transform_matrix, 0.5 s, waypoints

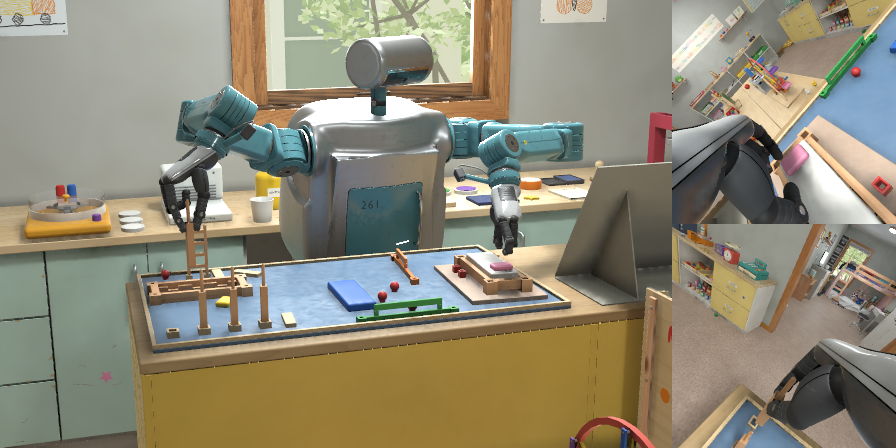R 608 -596 209, 27 -1 -96, -3 -100 0, 0, tips 15 35 124, 16 57 126, 6 44 65. L 615 42 79, 0 -1 -100, -95 31 -1, 21, tips 16 -22 107, 17 -72 108, 6 -43 68. Base. Camera 2159 -974 591, -89 38 -24, 39 92 -1
right matrix: 0.964 -0.033 0.265 0.608 -0.031 -0.999 -0.009 -0.596 0.265 0.001 -0.964 0.209; gripper: 0.000; thumb: 0.015 0.035 0.124; index: 0.016 0.057 0.126; middle: 0.006 0.044 0.065
left matrix: -0.308 -0.951 0.004 0.615 -0.951 0.308 -0.009 0.042 0.007 -0.007 -1.000 0.079; gripper: 0.021; thumb: 0.016 -0.022 0.107; index: 0.017 -0.072 0.108; middle: 0.006 -0.043 0.068
base: 0.000 0.000 0.000

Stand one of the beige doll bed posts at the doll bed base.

right matrix: 0.937 0.238 0.256 0.619 0.228 -0.971 0.067 -0.479 0.264 -0.004 -0.965 0.244; thumb: 0.017 0.046 0.121; index: 0.018 0.044 0.122; middle: 0.006 0.045 0.062
left matrix: -0.708 -0.706 -0.005 0.527 -0.706 0.708 -0.004 0.099 0.007 0.001 -1.000 0.110; thumb: 0.017 -0.022 0.107; index: 0.017 -0.071 0.108; middle: 0.006 -0.043 0.074
